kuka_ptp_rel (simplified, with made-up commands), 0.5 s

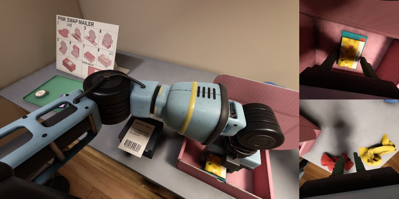R joints 135 80 -92 112 94 -97 -7, 442 -442 162, 7 -2 -100, 62 -78 6, 28. L joints 114 -12 -93 82 84 -87 82, 401 -151 25, 0 0 -100, -21 -98 0, 72. Torso joints 358. Base. Head 14 46. Camera 209 20 460, 67 17 -72, 24 -97 0

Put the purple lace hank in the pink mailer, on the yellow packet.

R: PTP_REL {A1 0.01, A2 -0.06, A3 0.00, A4 0.01, A5 0.00, A6 -0.02, A7 0.07}
L: PTP_REL {A1 5.43, A2 2.74, A3 6.79, A4 3.66, A5 4.71, A6 -6.40, A7 1.02}
